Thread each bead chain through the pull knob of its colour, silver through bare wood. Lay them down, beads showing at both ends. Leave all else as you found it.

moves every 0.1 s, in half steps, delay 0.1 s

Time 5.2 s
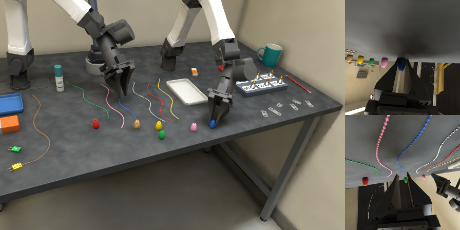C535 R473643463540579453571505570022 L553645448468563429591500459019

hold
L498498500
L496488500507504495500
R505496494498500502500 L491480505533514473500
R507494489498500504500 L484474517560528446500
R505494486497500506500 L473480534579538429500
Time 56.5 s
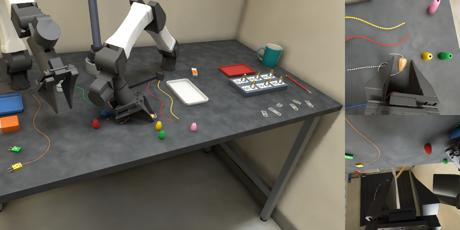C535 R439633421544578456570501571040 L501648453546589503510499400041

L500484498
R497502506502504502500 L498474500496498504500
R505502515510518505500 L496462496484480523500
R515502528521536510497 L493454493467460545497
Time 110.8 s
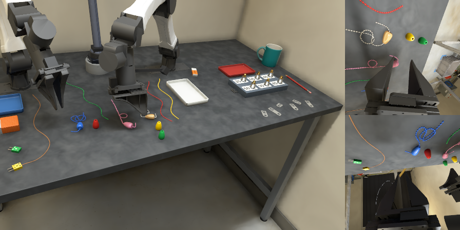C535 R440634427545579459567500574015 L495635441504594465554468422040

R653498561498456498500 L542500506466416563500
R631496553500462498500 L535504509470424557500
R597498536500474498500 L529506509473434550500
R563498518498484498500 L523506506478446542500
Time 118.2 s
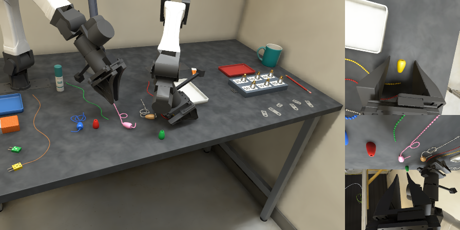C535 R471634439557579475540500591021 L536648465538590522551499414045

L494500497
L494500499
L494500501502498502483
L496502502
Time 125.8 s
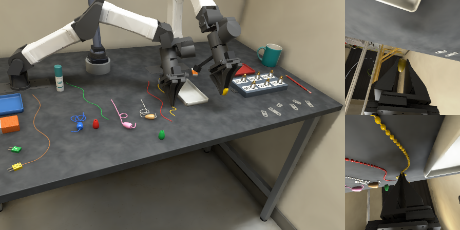C535 R517647467519577439590511542003 L563627473535569436586504552019

R502490500502468498500 L479494512496510500500
R498490502504446498500 L472494517492518499500
R493488505506426501500 L466492521490526497500
R493486507506412501500 L459492526488532497500
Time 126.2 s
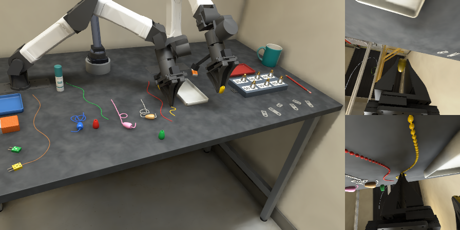C535 R520645467536577447578506562003 L558626475530567432589506545019

R497482510506404499500 L455492528486536497500
R501476512507402495500 L455490528484538496500
R507468511507400489500 L455490530484540496500
R513458507510402485500 L457488530484540496500
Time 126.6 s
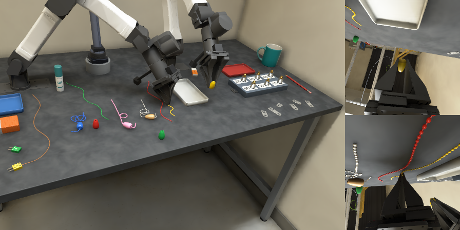C535 R519642469560578481529501596003 L550625481514560422597507523019

R514456505510404485500 L455490532486538497500
R514454503508416485500 L455490530486538497500
R510456499506432484500 L451492527486538497500
R506468499505454488500 L450494523486540499500
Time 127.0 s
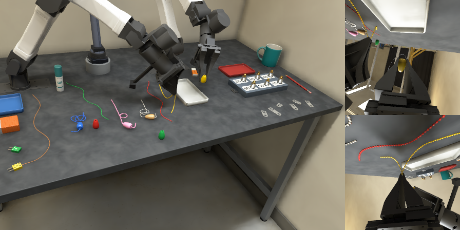C535 R521635470565572523471495596003 L542623487495553415600506497019

R498486502504472496500 L448494519486538499500
R500490502502486500500 L447500509486538499500
R500492502 L448506497486538499500
R500494502 L455512484486536501500
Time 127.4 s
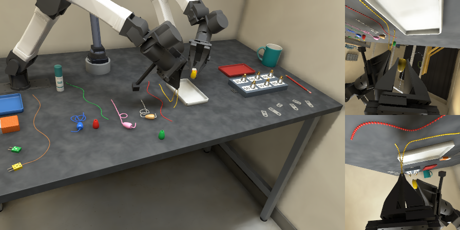C535 R521631470562570535455495589003 L533622490474546415596503473019

R500494502500498500500 L465514472488534501500
R502490502 L471516467490524499500
R500488502 L475516465494514499500
R498482500502498498500 L479514468496508500500
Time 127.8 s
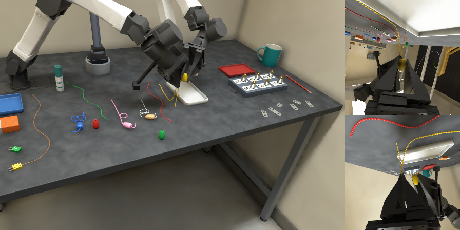C535 R521630470562570535455495589003 L526625485459540418590501456019

R498472502504496496500 L485510472
R500450504505494492500 L488506475
R502428502507492489500 L490504477
R500414500510490485500 L492504481
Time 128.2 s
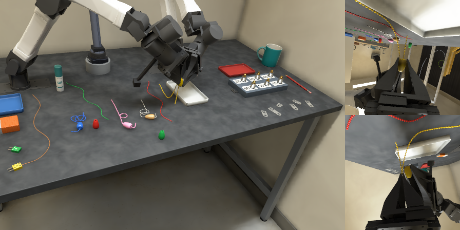C535 R521624470563567538453494588003 L523627480457539419588501453019

R498410498510490483500 L493502485
R498416498510492485500 L495502487
R498428500507492489500 L499502490
R498448500505494492500
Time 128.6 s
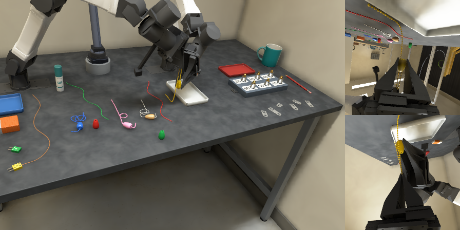C535 R522608470567558546448493585003 L521627477457540419588501453019

R498462500503496494500
hold
R498486502500498496500
hold
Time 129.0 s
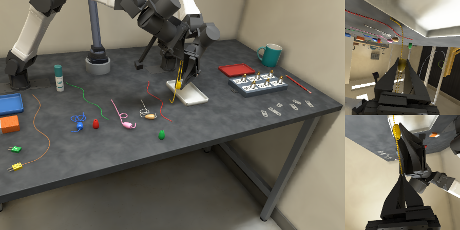C535 R521603469568556547447493584003 L521627477456540419588501453019

hold
hold
hold
hold
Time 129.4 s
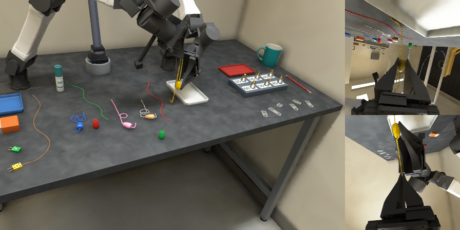C535 R521603469568556548447493584003 L521627477456540419588501453019

hold
hold
hold
hold
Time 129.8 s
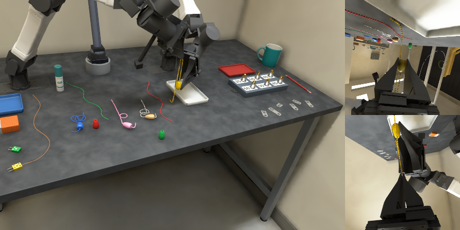C535 R521603469568556548447493584003 L521627477456540419588501453019

L503498494498500502500
L503496490496502502500
L499494488494504501500
L499494490494504499500
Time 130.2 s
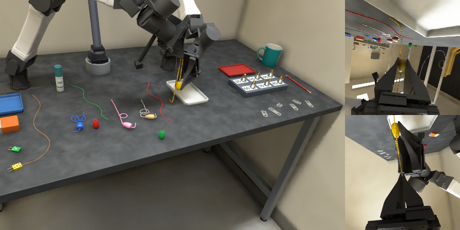C535 R521603469568556548447493584003 L522627476456538419588501452019

hold
hold
hold
hold
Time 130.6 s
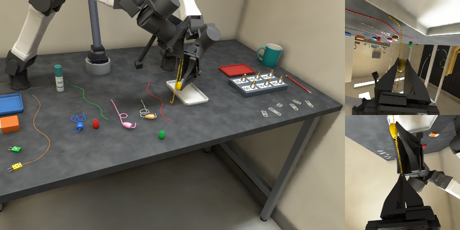C535 R521603469568556548447493584003 L522627475455537419587500452019

hold
hold
hold
L500496500498500500500
L500496502500498500500
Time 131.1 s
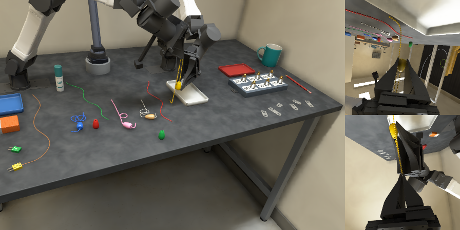C535 R521603469568556548447493584003 L522627475455537419588500452019

L500496504
hold
hold
hold
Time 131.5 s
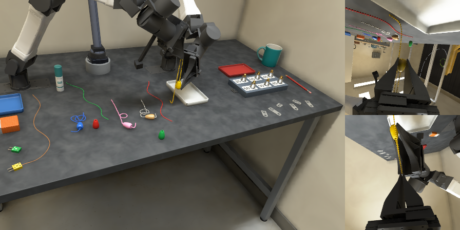C535 R521603469568556548447493584003 L522626476456537418588500452019

L502498500498498498500
L502492498496498496500
L504486496494498495500
L505482494492500495500
R502504500 L507484495
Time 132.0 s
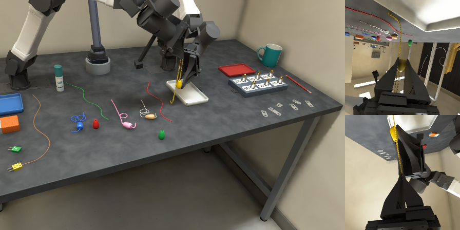C535 R521603469568556548447493584003 L522625476457536417588497453019

R504516498 L508488497
R509532493 L509490495496500498500
R513546487 L511492491
R515556485 L513494487
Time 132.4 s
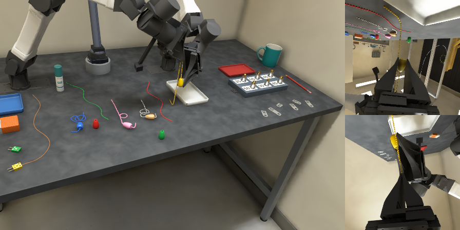C535 R522607469568556548447493584003 L524623475458535416588495453019

R516558483 L513496485
R513546487 L509498487
R509534491 L507496491
R506518497 L505496494
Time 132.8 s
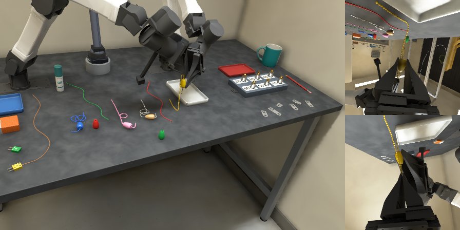C535 R524617466568556548447493584003 L526623473458535416588495453019

hold
hold
hold
hold
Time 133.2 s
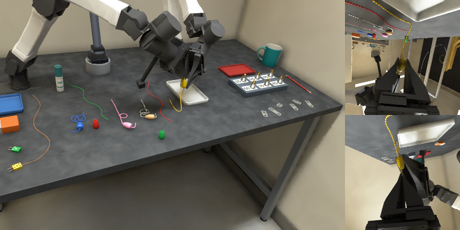C535 R525618466568556548447493584003 L526623472458535416588495453019

hold
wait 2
R502502500500498498507
hold
R502500500
